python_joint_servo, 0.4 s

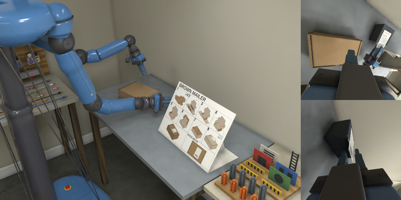R joints 0 10 62 -107 -31 21, 660 -325 876, 86 -49 -13, 13 -3 99, 26. L joints -21 44 60 15 -88 23, 669 -72 987, 15 -34 -93, -2 -94 34, 0. Torso joints 727. Base. Camera -530 -1438 1803, 59 65 -49, 72 -69 -6
right.servo_j([0.000, 0.170, 1.084, -1.862, -0.535, 0.364])
right.gripper.move(0.026)
left.servo_j([-0.365, 0.764, 1.049, 0.263, -1.541, 0.402])
left.gripper.move(0.000)
torso.move(0.727)
base.move(0.000, 0.000, 0.000)

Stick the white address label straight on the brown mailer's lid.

right.servo_j([0.001, 0.171, 1.085, -1.858, -0.534, 0.360])
right.gripper.move(0.014)
